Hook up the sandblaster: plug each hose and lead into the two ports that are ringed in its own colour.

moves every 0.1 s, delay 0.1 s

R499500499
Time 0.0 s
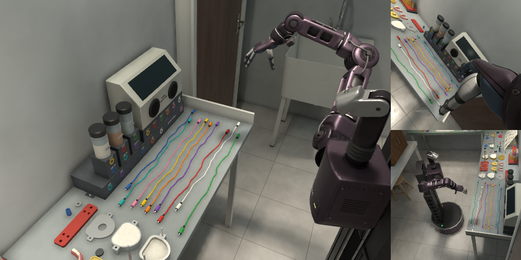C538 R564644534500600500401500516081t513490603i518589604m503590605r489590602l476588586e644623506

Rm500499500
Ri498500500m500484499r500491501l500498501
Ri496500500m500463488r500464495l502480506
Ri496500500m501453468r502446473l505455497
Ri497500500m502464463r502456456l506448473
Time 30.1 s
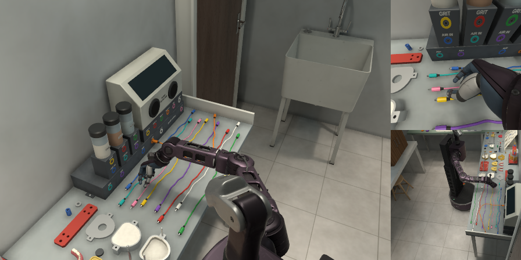C538 R450735464473579444434527570011t513523604i513556605m506537562r492534555l482533550e539691441

R477511492507485512500e480510494
R480510494507488511500e482509494
R483508496506491509500e484507494
R487505497506494507500
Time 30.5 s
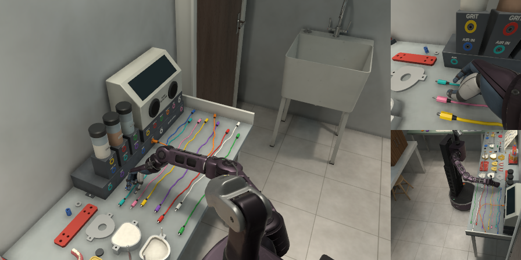C538 R440740462471579446417508555011t513523604i513556605m506537562r492534555l482533550e530695438

R492503498504496505500
R496502498502498503500
R499500498501500501500
R500499498
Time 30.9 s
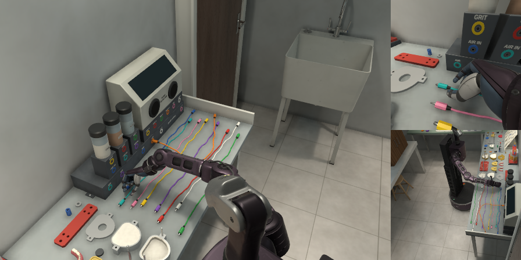C538 R437742462469580448414500551011t513523604i513556605m506537562r492534555l482533550e526698436

hold
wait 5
R500500499
hold
hold
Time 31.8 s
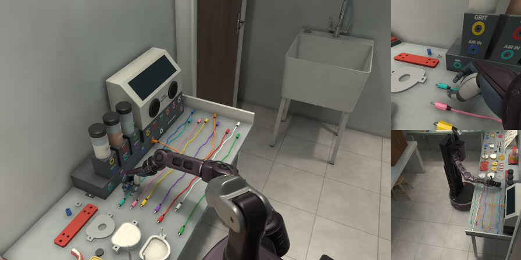C538 R437742462469580448414500551011t513523604i513556605m506537562r492534555l482533550e526698436

hold
R497502496500498500500
R493505492501497500500
R489509490501495500500
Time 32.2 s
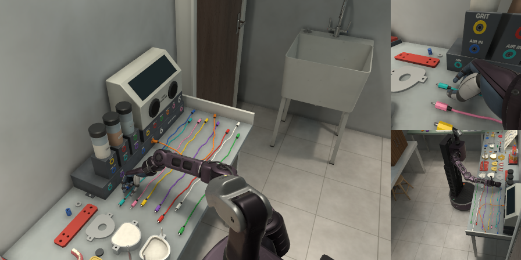C538 R436743460470580448413500549011t513523604i513556605m506537562r492534555l482533550e524699436

R488512489501495500500
R491513492500496500500
R496512496
R499509498
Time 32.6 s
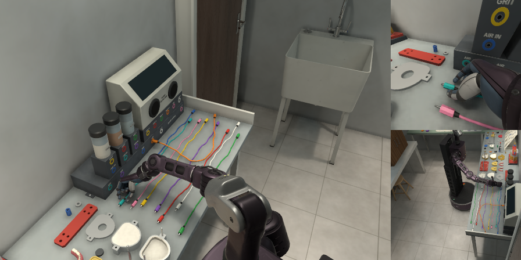C538 R432748458473580446410500544011t513523604i513556605m506537562r492534555l482533550e518700433

R500506498
Rt500501500
R500502498501500499500
Rt500507499i501494499
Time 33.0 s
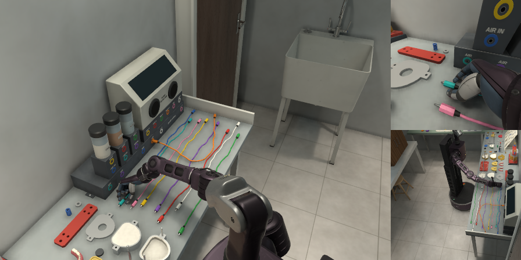C538 R432750457473580446410500544010t514523604i513556605m506537562r492534555l482533550e516701431

Rt500515495i502485495m500500498r500500498l500500498
Rt502524491i504478491m500500497
Rt501525489i504477489r500500498l501500498
Rm500500497r500500498l501501498
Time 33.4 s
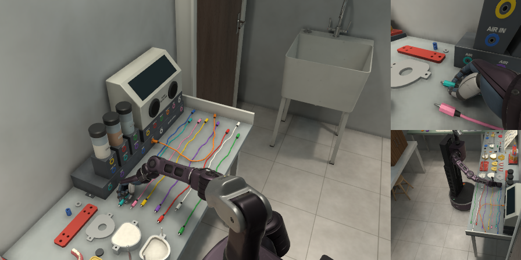C538 R432750457474581447410500544002t515529603i518550604m506537560r492534553l482533548e516701431

Rr500500498
R500501499t502522489m500500497r500500498l500500498
Rr500500498l500500498
hold
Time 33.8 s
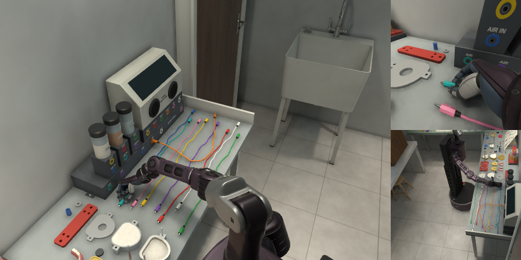C538 R432750457474580447410500544001t514530603i514550604m506537557r492534551l483533546e516701431

Rt503522490m500500498r500500498l500500498
R501500500
R501496502
R503491504m500501498r500501498l500501499
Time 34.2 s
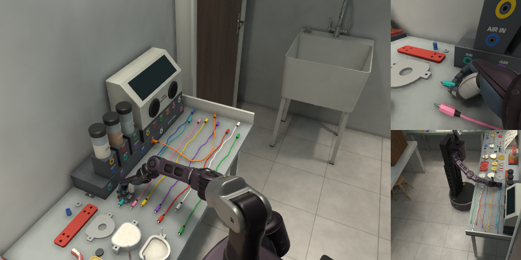C538 R432750458474581447410500544001t515530603i514550604m506537554r492534549l482533544e515701431

R505483507500502500500t502517493i503482492
R506478509500505499500t501509497i501490496
R505479507499509498500t501507498i501492498m500500499r499501499l500501499e518487512
R504483503498513498500t500508498
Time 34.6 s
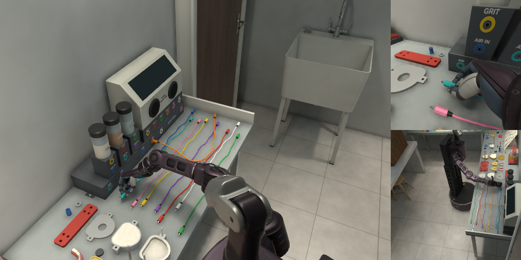C538 R434743461472581448413501549002t515529603i513550604m506538553r492535547l482534543e519699434

R503487499498516497500t500510497i501490497
R502490497498517497500t500512496i502488496r500501500
R502492496497517498500t501515494i503485494
R501493495497517498500t501511497i502489496
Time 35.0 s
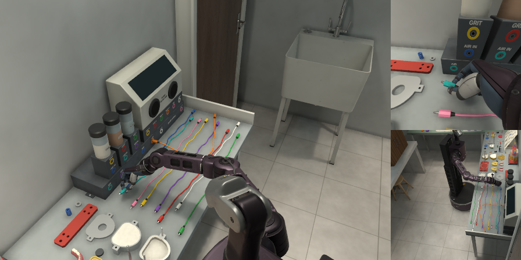C538 R435738462464580453427506568002t514529603i513550604m506538552r491536547l482535542e528693439

R501495494497517497500t501510497
R500495494496518497500
R500496494496518498500
R500497495497518498500i501490497
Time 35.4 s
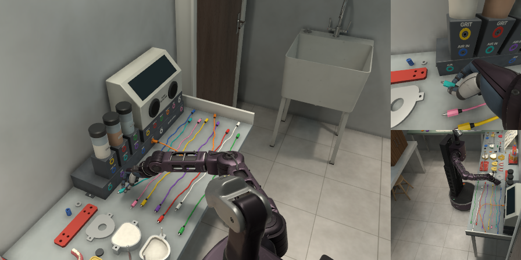C538 R435736460455580459446512583002t514529604i514550604m506538552r492536547l482535542e531688441

R500496495497518499500e500495501
R500496495496518499500
R500497496496518499500t501511497i502488496
R500498497496518499500
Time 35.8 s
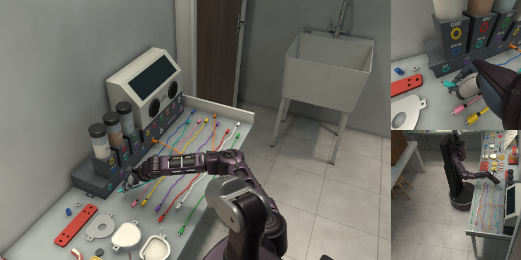C538 R435735459447579468470518594002t514529604i513551605m506538552r492536547l482535542e532686441

R500498498497518499500
R501498498497517500500
R501500499496517500500
R500501500496517500500
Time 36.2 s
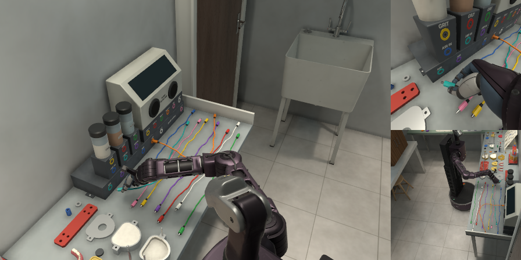C538 R435735459441578479495523597002t514530604i513551605m506538552r492536547l482535542e529688440

R499502502496517500500
R498504502497517500500e488501496
R497507502497518501500
R496508502497517501500
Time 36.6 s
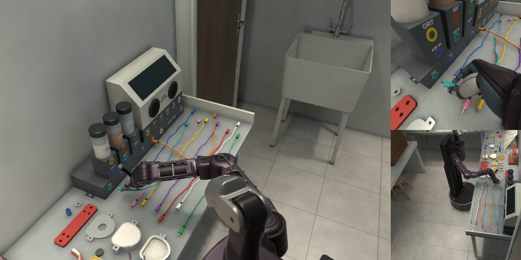C538 R434736460437577490520529594002t514530604i513551605m506538552r491536547l482535542e525689439

R495511501497515501500
R493512501497513501500
R490510502498511501500
R490507503499508500500
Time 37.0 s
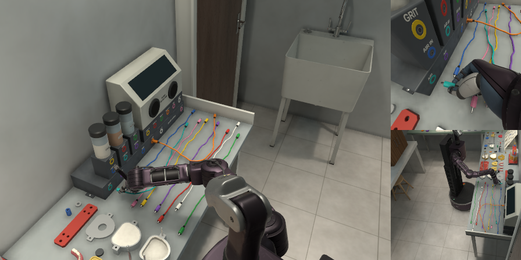C538 R431741462434575501539534586002t514530604i513551605m506538552r492536547l482535542e518692436

R492504502500504500500
R494502502
hold
R499499499500500500500
